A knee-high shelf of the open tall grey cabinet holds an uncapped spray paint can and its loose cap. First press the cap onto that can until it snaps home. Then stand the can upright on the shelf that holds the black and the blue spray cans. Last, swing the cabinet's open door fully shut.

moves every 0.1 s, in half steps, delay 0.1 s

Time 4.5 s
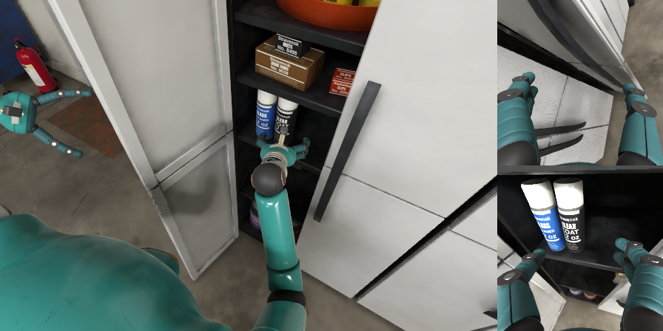C551 R527642388525540588596500473105t500438646i512560647m488560647e525671285 L400612372583549525481568429126t500575645i512426647m488426647e318632311

L504544520485498500500
L501526512
L500510506498498501500
hold
hold
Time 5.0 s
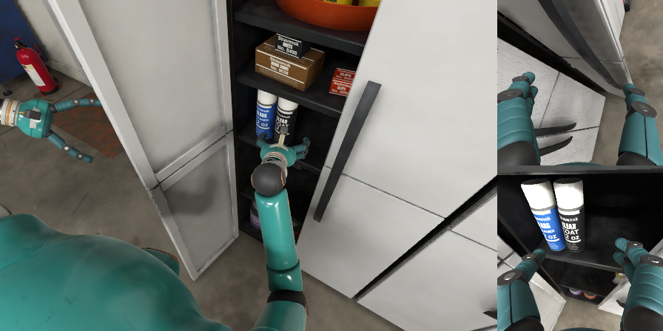C551 R527642388525540588596500473105t500438646i512560647m488560647e524671284 L400620376583551522482561423126t500575645i512426647m488426647e319633311

L500498500500500500500
R500504500 L500502500
R500512500498500501500e488512503 L500510500e500504500
R500522500e474526505 L500518500498500501500e501516502
R500528500e469538507 L500526500e504528505
R502530499e471544508 L500532500e504538505
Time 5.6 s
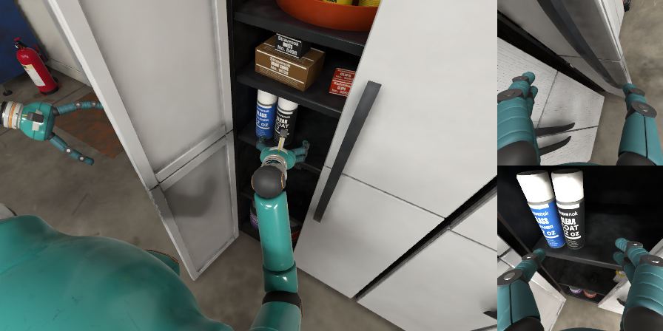C551 R527646388524541588596500473105t500438646i512560647m488560647e522674285 L400623376583552522482561422126t500575645i512426647m488426647e319635311

R502538499e472550510 L500538500e503544503
R500542500e471552508 L502542499e505548503
R498548501500500500500e470552504 L502548499e504550501
R500550500e471552502 L500550500e506552498
R500544500e476548505 L500544500e504546499
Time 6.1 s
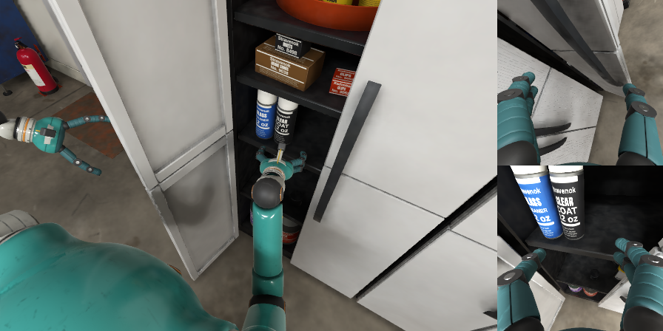C551 R527659387524542588596500473105t500438646i512560647m488560647e514688286 L400636376583552522482561422126t500575645i512426647m488426647e320647311

R500542500e480546504 L500542500e502544501
R500542500e483544505 L500540500e502542501
R502540499e485542504 L500540500e502542501
R500540500e484542503 L500542500e504544499
R500538500e485540504 L500540500e502542499
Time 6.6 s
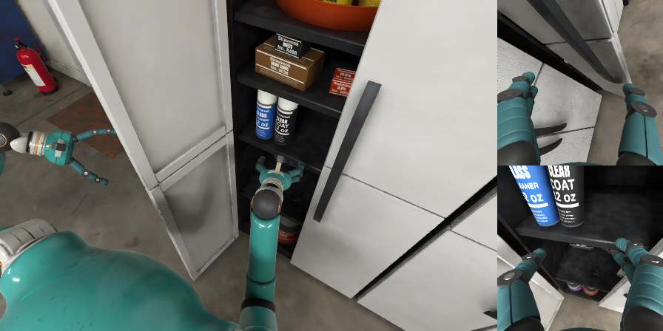C551 R527670387524541588596500473105t500438646i512560647m488560647e508700287 L400647376583552522482561423126t500575645i512426647m488426647e321659311

R500542500e484542503 L500542500e502542499
R500542500e487542504 L500540500e502540499
R501542502e487542504 L500542500e502542499
R501544502e486542502 L500544500e504544499
R500542500500502500500e486542502 L501544502e504544499
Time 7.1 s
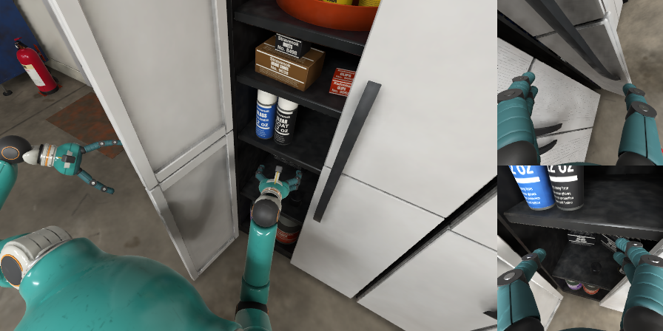C551 R527682388524541588596500473105t500438646i512560647m488560647e504712288 L400659376583552522482561422126t500575645i512426647m488426647e321671311

R500540500e487540504 L501540502e502540501
R500540500e487542506 L500538500e502540501
R502542499e487544506 L500542500e504544499
R500546500e487546504 L500546500e504546499
R500546500e485544504 L500546500e504546499
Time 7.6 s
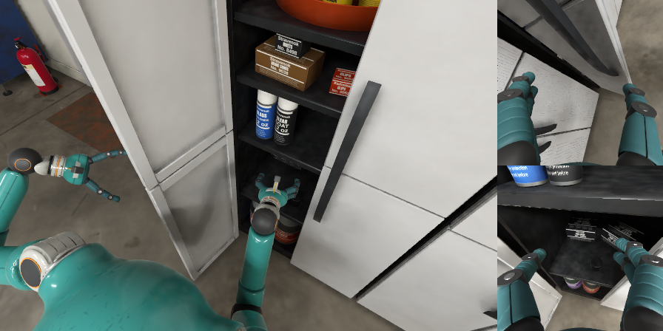C551 R527693388525541588596500473105t500438646i512560647m488560647e501724289 L400670376583552522482561423126t500575645i512426647m488426647e322682311

R500540500e488544508 L500542500e504544501
R501540502e488544510 L500540500e503544503
R501546502e486546508 L500544500e504546501
R500544500e486546508 L501544502e504546501
R500542500e486544508 L501542502e504546501
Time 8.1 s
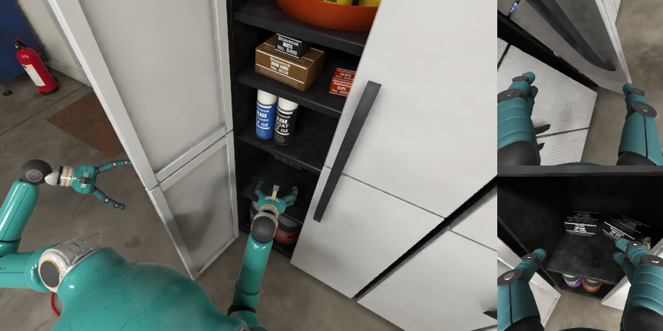C551 R527705388525541588596500473105t500438646i512560647m488560647e497736290 L400683376583552522482561423126t500575645i512426647m488426647e323695311

R500540500e486544510 L500540500e505544503
R500540500e484544511 L499540498e504546501
R500540500e482544511 L500540500e504546501
R500540500e482542511 L500540500e504546501
R500536500e482540511 L500538500e504544501
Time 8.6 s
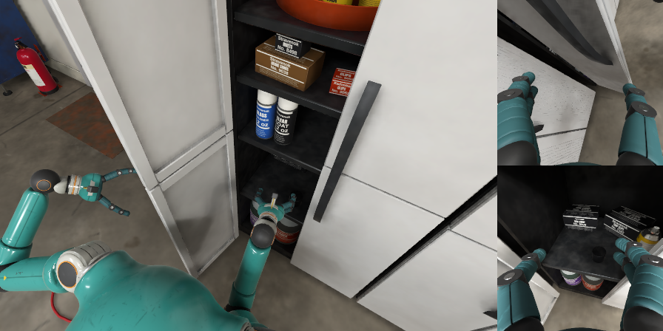C551 R527716388525541588596500473105t500438646i512560647m488560647e493748293 L400694377582552522482561423126t500575645i512426647m488426647e325707311

R499534498e481538512 L500534500e504542501
R500530500e480536516 L500530500e503538503
R502520499e480528518 L499522498e501532504
R500514500e481516512 L499516498e502522501
R499506498502500499500e480504504 L500508500502500499500e501510498
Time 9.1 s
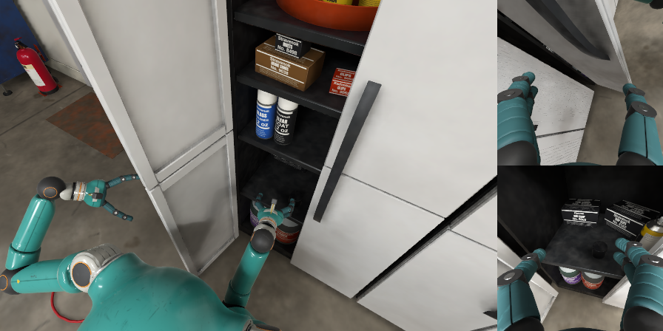C551 R527724388525541588596500473105t500438646i512560647m488560647e488758297 L400701376582552522482561423126t500575645i512426647m488426647e326718312

Re487498498 L500502500
hold
hold
hold
hold
Re511504501
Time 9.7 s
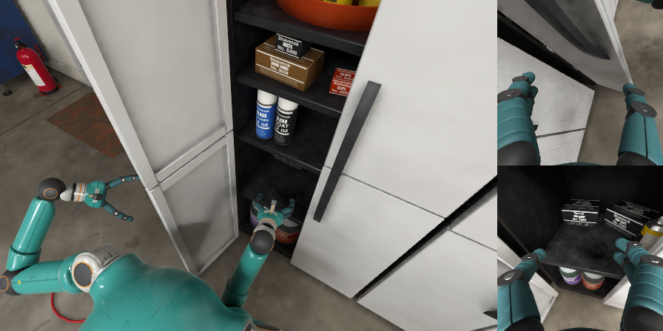C551 R527724387525540588596500473105t500438646i512560647m488560647e485758298 L400702376583552522482561423126t500575645i512426647m488426647e326719311

Re527510499
Re539514497
R501504502t500505500i500497500m500497500e546516495
R509522510500502500500t500513500i500489500m500489500e556520484
R521542521502506499500i500489500m500489500e547522474
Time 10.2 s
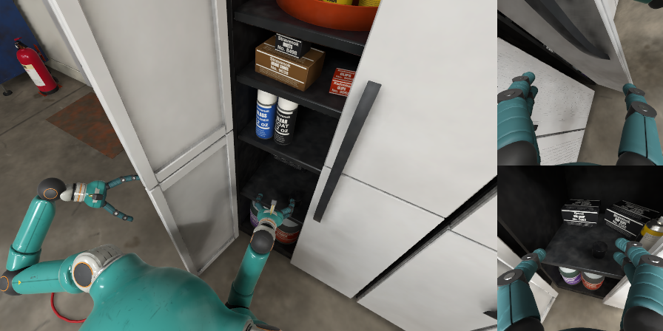C551 R527724388525540588596500473104t500439646i512560647m488560647e493761297 L400702376583552522482561423126t500575645i512426647m488426647e326719311

R530562533504508499500i500489500m500489500e525518466
R533576541504510499500t500504500i500496500m500496500e524516466
R536582546506512498500t500501500i500501500m500501500e523514471
R541586547505512496500i500495500m500495500e513510480
R541582540505512496500t500498500i500498500m500498500e505504488
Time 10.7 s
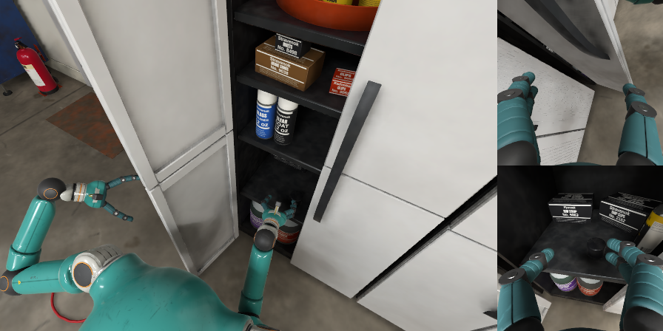C551 R535741397533538587594500465080t500451646i512548647m488548647e502766290 L400702376583552522482561423126t500575645i512426647m488426647e326719311

R540574532503510497500t500502500i500497500m500497500
R538562522504508499500t500514499i500490499m500490499
R533548513504506499500t500503500i500498500m500498500
R526534505502504499500t500509500i500494500m500494500
R521524500501504498500t500495500i500505500m500505500
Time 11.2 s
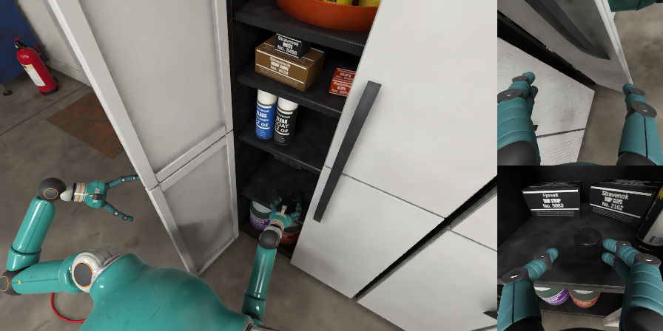C551 R546760404541534585590500456065t500459645i512540646m488540646e503766288 L400702376583552522482561423126t500575645i512426647m488426647e326719311

R510512499
hold
hold
R500500500
R501502504
